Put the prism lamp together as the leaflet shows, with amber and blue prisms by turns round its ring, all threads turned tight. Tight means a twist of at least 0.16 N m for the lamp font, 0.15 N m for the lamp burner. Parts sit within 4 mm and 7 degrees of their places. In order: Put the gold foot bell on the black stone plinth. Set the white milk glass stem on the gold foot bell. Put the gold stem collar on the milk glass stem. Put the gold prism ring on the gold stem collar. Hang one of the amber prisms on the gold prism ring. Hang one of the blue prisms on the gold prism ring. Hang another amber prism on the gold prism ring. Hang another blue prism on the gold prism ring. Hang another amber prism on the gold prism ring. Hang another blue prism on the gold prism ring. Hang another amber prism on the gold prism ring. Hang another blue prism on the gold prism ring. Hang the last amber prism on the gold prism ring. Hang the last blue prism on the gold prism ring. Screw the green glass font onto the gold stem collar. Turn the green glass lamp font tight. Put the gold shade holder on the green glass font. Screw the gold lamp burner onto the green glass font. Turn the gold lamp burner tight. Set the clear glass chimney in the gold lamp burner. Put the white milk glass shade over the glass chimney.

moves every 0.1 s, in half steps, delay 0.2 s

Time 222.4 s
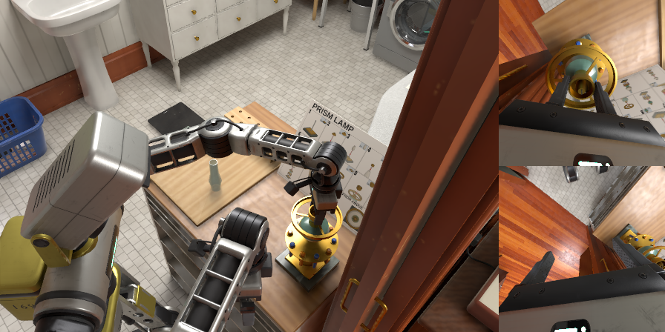C549 R501693335500600500495500600110e469650272 L546725402498600501495499600044e484684433

L500500502500502500516
hold
L500500500
hold
L500492498
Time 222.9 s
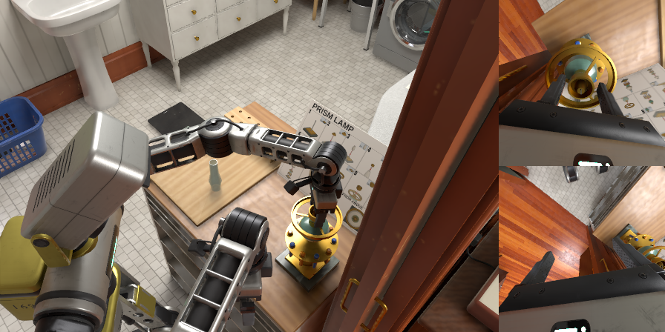C549 R501693335500600500495500600110e469650272 L546725402498600501495499600060e484684433

L500478500
L489462509500494500500
L471452526498484502500
L451462548495470505500
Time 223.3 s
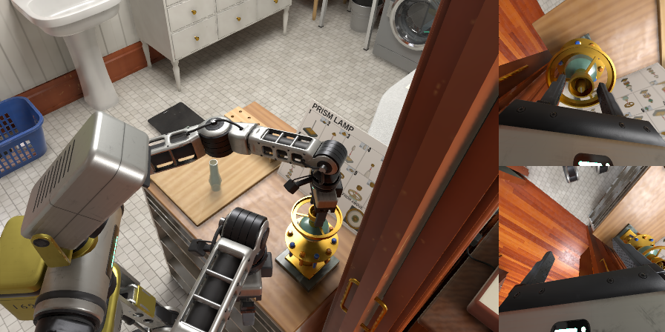C549 R501693335500600500495500600110e469650272 L545721402498600501494499600060e483682433

L433488566493458505500e454490602
L420514576491450507487e439502616
L417526580491448507500e429516613
L417532580491448509500
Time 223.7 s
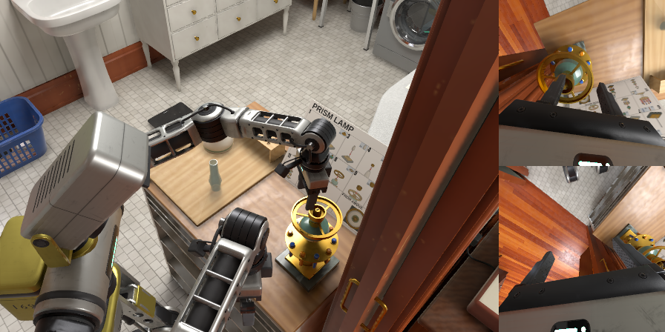C549 R501693335500600500495500600110e469650272 L535716413496600497471502596060e474680453

L417536578491448509500
L417538578491448507500
L419540578491448507500
L419540578491448509500
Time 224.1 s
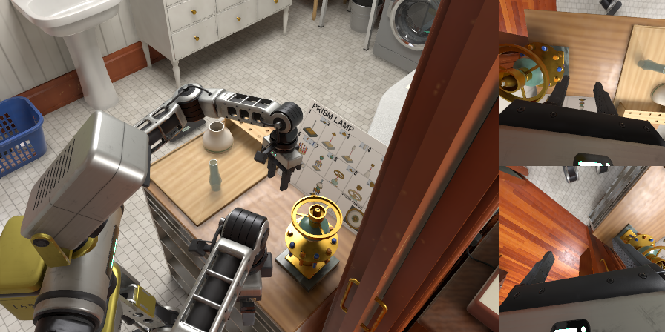C549 R501693335500600500495500600110e469650272 L515724432494599487434506575047e457686473

L419542578491450509500
L421544580493450507500
L421546580493448507500
L421546578493448507500
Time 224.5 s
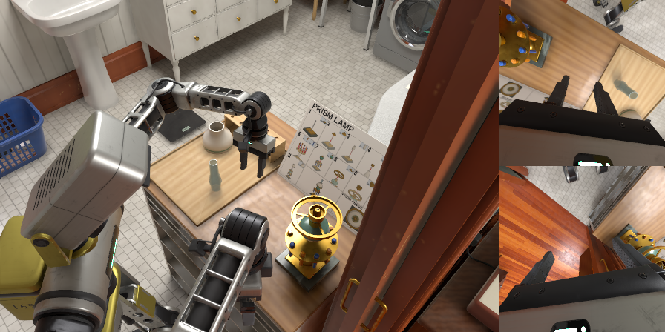C549 R501693335500600500495500600110e469650272 L500732447495598479413506549047e434692485

L421548578491450507500
L424550575491452507500
L432550569493456507500
L446542555496466504500e433506496
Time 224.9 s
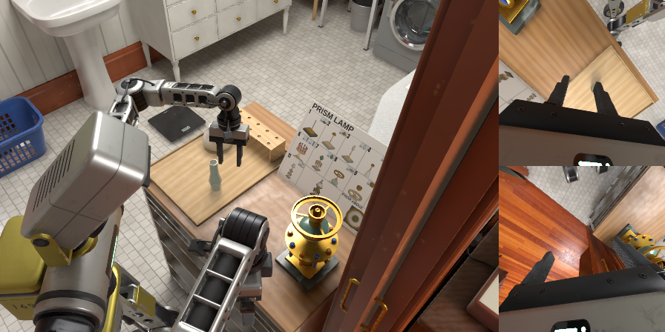C549 R501693335500600500495500600110e469650272 L484742464500596472401503513047e410695488

L462530539496476504500e457506495
L481516522498486502500e478504499
L493506509
hold
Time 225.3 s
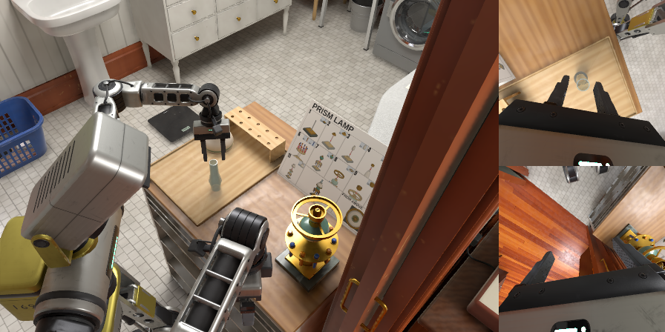C549 R501693335500600500495500600110e469650272 L474750474503595469401500490047e399696487

hold
hold
hold
L500510500
L500524500
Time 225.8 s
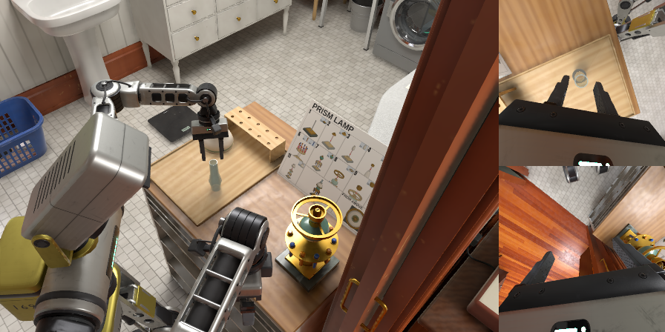C549 R501693335500600500495500600110e469650272 L473750475504595469401500489047e399695487

L500540500
L500550498
L500550498
L500540500
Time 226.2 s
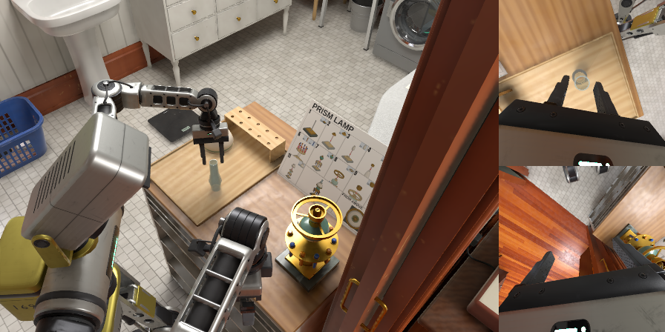C549 R501693335500600500495500600110e469650272 L473758475503595469401500489047e400695487

L500522502
L500510500500500500474
hold
hold
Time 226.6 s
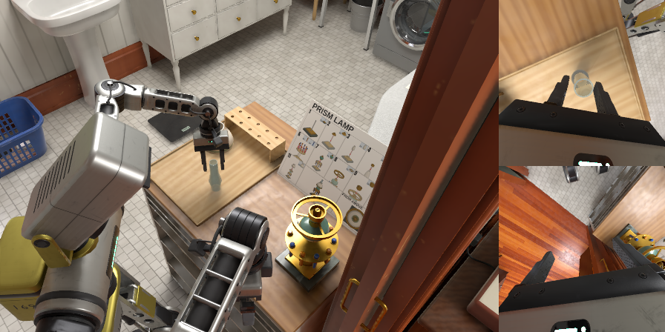C549 R501693335500600500495500600110e469650272 L473764475503595469401500489030e401695487

hold
L500496500
L500484498
L505466493500498500490
L523442477500496500500
